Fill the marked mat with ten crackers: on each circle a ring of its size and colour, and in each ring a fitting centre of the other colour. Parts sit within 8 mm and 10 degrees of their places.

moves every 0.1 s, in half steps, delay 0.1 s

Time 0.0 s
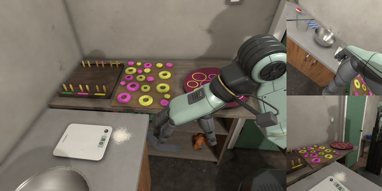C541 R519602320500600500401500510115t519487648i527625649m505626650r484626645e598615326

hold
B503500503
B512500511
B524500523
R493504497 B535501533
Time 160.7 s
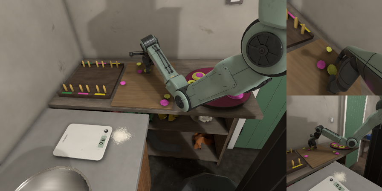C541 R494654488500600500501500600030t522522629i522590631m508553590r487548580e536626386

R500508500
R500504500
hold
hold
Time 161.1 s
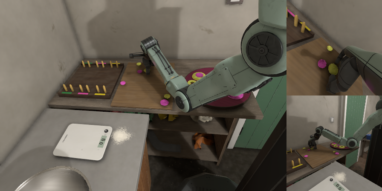C541 R494656488500600500501500600030t522522629i522590631m508553590r487548580e536626386

hold
Rt501503500i501497500
Rt501507500i501493500
Rt500510500i501490500
Rt500509500i501489500
Rt500504500i500499499
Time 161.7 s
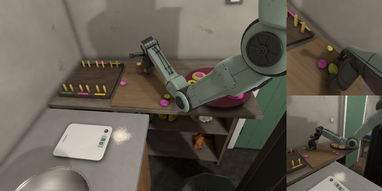C541 R494656488500600500501500600022t522528629i523584631m508553590r487548580e536626386

Rt501500498i501498498m500500499r500500499
Rt501502497i501496497m500499496r500500497
R500502500t501503498i501494498r500500496
Rm500500496
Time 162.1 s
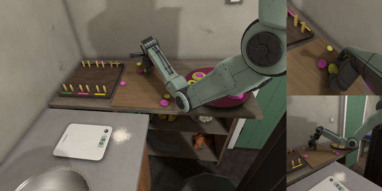C541 R494656488500600500501500600022t522527629i523583630m508552588r487548579e536626386

Rt500506498i501493498m500500496r500500497
Rm500500496r500500497
Rm500500496r500500497
Rm500500496r500501497
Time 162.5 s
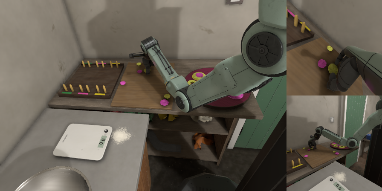C541 R494656488500600500501500600021t522528629i523583630m508552583r487548574e536626386

R500500500t500505498m500500496r500501497
R500496500
R500490500m500501497r500501497
R500484500
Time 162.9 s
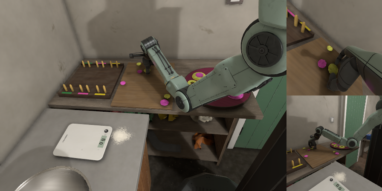C541 R494656488500600500501500600021t522528629i523583630m508552578r487549571e536626386

R505474497
R515460490m500501499r500502498
R537456476
R563462461
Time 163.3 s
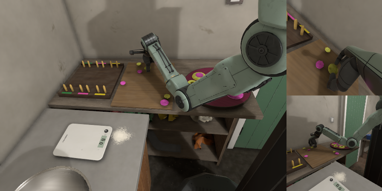C541 R495650487500600501501499600022t522528629i523583631m508553576r487551568e536626386

R582474450
R590488444
R593496442
R593500442
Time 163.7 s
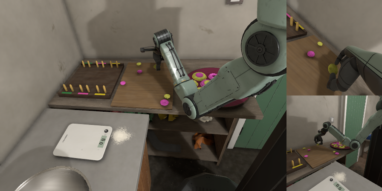C541 R512644477500600501501499600022t522528629i523583631m508554576r487552567e545633379

R593502442
R593502442
R593502442
R595500443
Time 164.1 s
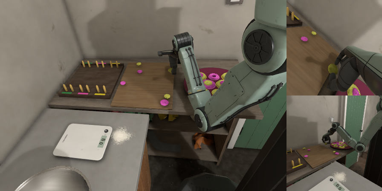C541 R532644463499600501501499600022t522528629i523583631m508554576r487552567e555639367

R595500443
R593502442
R592502443
R592500443
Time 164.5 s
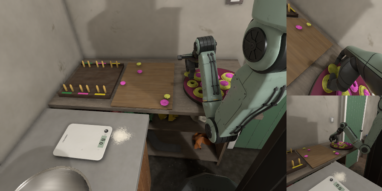C541 R553644451499600501501499600022t522528629i523583631m508554576r487552567e563643355

R593500442
R593502442
R592502443
R590502444
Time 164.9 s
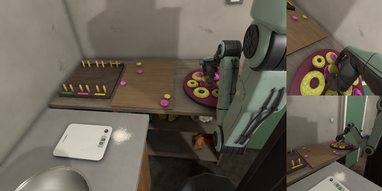C541 R573643438499600501501499600022t522528629i523583631m508554576r487552567e567645345

R590502447
R587508446
R580512451
R563520461
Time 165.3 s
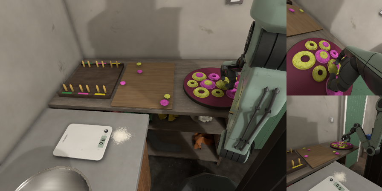C541 R593644425499600501501499600022t522528629i523583631m508554576r487552567e568645339

R543524474
R524520486
R510514493
hold
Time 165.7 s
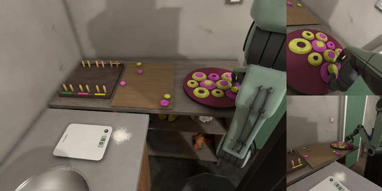C541 R603649419499600501501499600022t522528629i523583631m508554576r487552567e567645336

hold
hold
R500506503499500498500
R500514503
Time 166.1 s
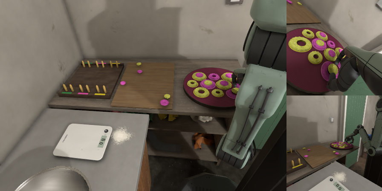C541 R603649419500600500501500600022t522528629i523583631m508554576r487552567e566645335

R500514500
R499510498
R500506500
R500504500
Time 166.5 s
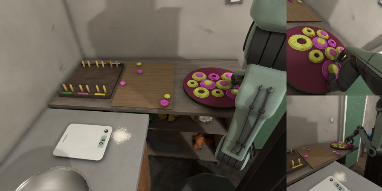C541 R603652419500600500501500600022t522528629i523583631m508554576r487552567e565645334

R500502500
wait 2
Rt500503499i500497499
Rt500499500i500499500
Ri500501500
hold
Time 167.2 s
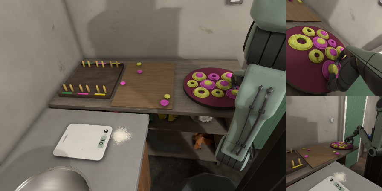C541 R603653419500600500501500600022t522528629i523583630m508554576r487552567e565645334

Rt500499500i500502500
Rt500498500i500502500
Rt499495501i499506500m500499505r500498504
Rt499496500i499505500m500499507r500497507
Rm500500507r500497509
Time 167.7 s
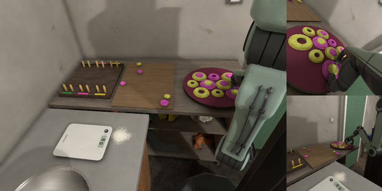C541 R603653419501600500501500600027t522525629i523586631m508554576r487552568e565645334

Rt500500499m500500507r500498507
R500494500m500500507r500500505
R500482500r500500503
R490472502500496500500m500500503r500500502
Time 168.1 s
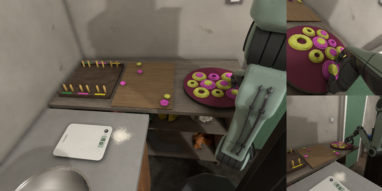C541 R603652419501600500501500600030t522522629i522590631m508553586r487548577e565645334

R471466508498488501500
R446468514498482501500
R419478520500476500500
R402488520500472500500
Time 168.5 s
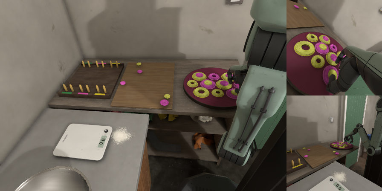C541 R597645421500600499493501600030t522523629i522590631m508553589r487548579e568645338

R397494517501472502500
R396498512501472502500
R395500508500470503500
R395500503500470503500
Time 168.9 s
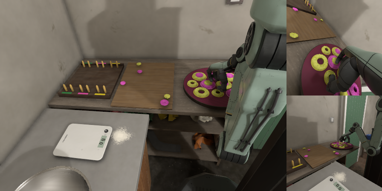C541 R574644425502600500472501596030t522523629i522590631m508553589r487548579e566645338

R394500499501470504500
R395500493501470504500
R396500488501472502500
R397500482501472502500
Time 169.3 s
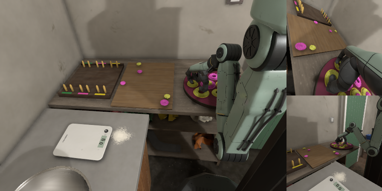C541 R551644424501600499451501587030t522523629i522590631m508553589r487548579e565645339

R397502475501472504500
R399506468501472504500
R403514463500472503500
R417522466500474503500
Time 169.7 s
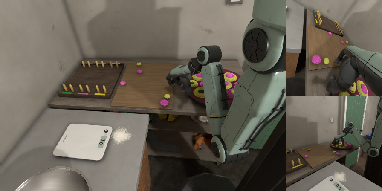C541 R528644419501600500434501575030t522523629i522590631m508553589r487548579e563645338

R439530469500480503500
R463532479500486503500
R483526490500490503500
R496518498
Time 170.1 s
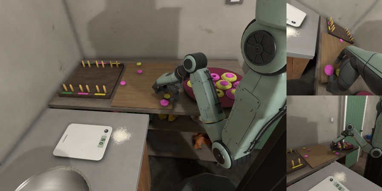C541 R514650413501600500423501564030t522523629i522590631m508553589r487548579e564645334

hold
hold
hold
R500508500
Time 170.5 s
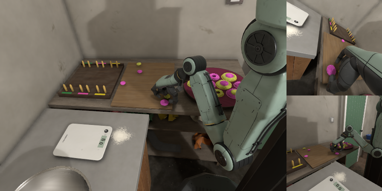C541 R514652413500600500422500562030t522523629i522590631m508553589r487548579e564645333

R500516500
R500516500
R500512500
R500508500
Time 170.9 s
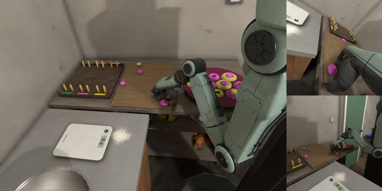C541 R514655413500600500422500562030t522523629i522590631m508553589r487548579e565645331

R500506500
hold
hold
hold
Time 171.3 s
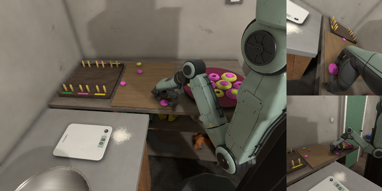C541 R514656413500600500422500562030t522523629i522590631m508553589r487548579e565645330

Rt500503500i500497500
Rt501507500i501493500
Rt500510500i501490500
Rt500511500i501489500
Rt500499499i500499499
Rt501501498i501498498m500500498r500500498
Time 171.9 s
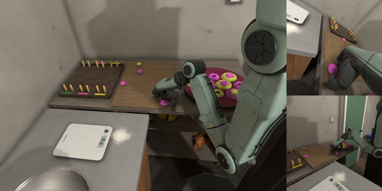C541 R514656413500600500422500562021t522528630i522584631m508553589r487548579e565645330

Rt501503497i501496497m500500496r500500496
hold
Rt501506499i501494499m500500496r500500496
Rt500505499m500500496r500500497
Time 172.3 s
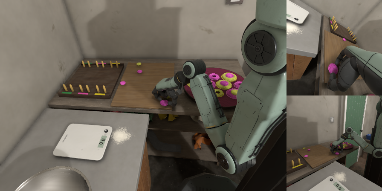C541 R514656413500600500422500562021t522528628i523584630m508553586r487548576e565645330

Rm500500496r500500497
Rm500500496r500501497
hold
R499500498m500500496r500501497
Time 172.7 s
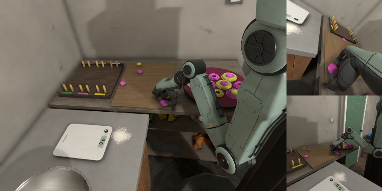C541 R514656413500600500422500562021t522528629i523584631m508553581r487549572e565645330

R499498498
R500492500m500501497r500501497
R500484500
R505474504501502502500
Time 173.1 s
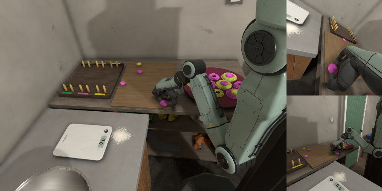C541 R514655412500600500422500562022t522528629i523584631m508553577r487550569e565645331

R513462508500506500500m500500499r499502499
R535458515500512500500
R562462525498518501500
R582472533499520498500
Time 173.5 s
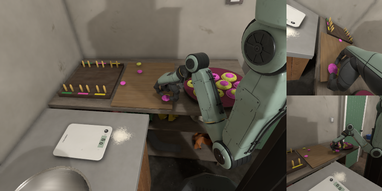C541 R517648414500600501425499566022t522528629i523584631m508554576r486552567e564645335

R592486530499520498500
R596496528499522498500
R597500527500524497500
R598504524500522497500
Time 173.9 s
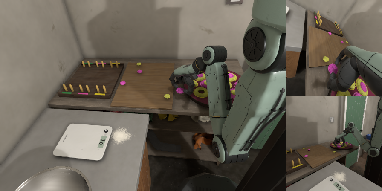C541 R537644421499600500436499577022t522528629i523584631m508554576r486552567e564645338

R595508521499522498500
R585514516500520497500
R565522513500516497500
R542522507500510497500
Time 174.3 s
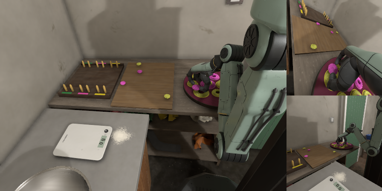C541 R557645425499600500450499587022t522528629i523584631m508554576r486552567e566645339

R520518503500506497500
R506512501
hold
hold
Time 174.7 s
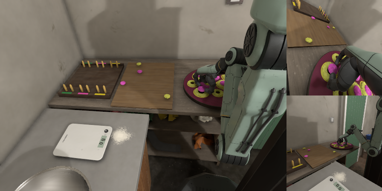C541 R563649426499600500454500589022t522528629i523584631m508554576r486552567e565645336

hold
R498508501499502498500
R498514501
R498514501
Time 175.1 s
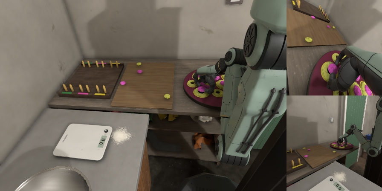C541 R563650426500600500455500589022t522528629i523584631m508554576r486552567e565645336

R500510500
R500508500
hold
R500502500
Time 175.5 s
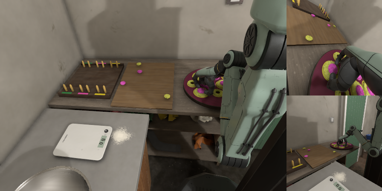C541 R563652427500600500455500589022t522528629i523584631m508554576r486552567e565645334

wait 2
Rt500503499i500497499
Rt500500499i500499500
Rt500499500i500501500
hold
Rt500498500i500502500
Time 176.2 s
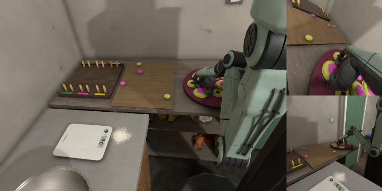C541 R563653427500600500455500589023t522527629i523584631m508554576r486552567e565645334

Rt500498500i500502500
Rt499495501i499506500m500500501r500500501
Rt499496500m500499506r500498505
Rt500498500m500498509r501497508
Rt500500499m500498509r501497508
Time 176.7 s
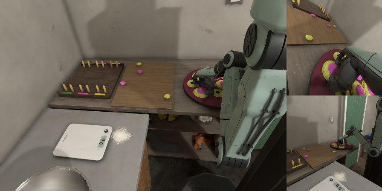C541 R563653427500600500455500589030t522523630i522589631m508553577r486552569e565645334

R500494500m500500507r500499506
R500484500i500499500m500501505r500499505
R500472500
R500464500
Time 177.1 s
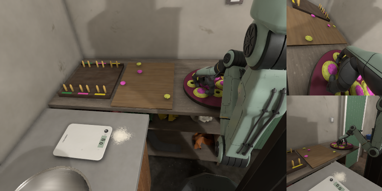C541 R563651426500600500455500589030t522523629i522590631m508552588r486549578e565645335

R499470498m500500501
R500484500
hold
hold
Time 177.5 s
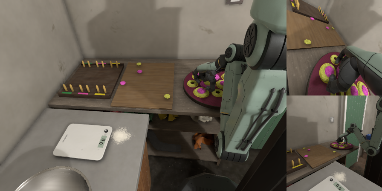C541 R563645426500600500455500589030t522523629i522590631m508553589r487548579e566645340

hold
R490498500t500503500i500497500
R479494498t501505500i501496500
R462494498i501496500
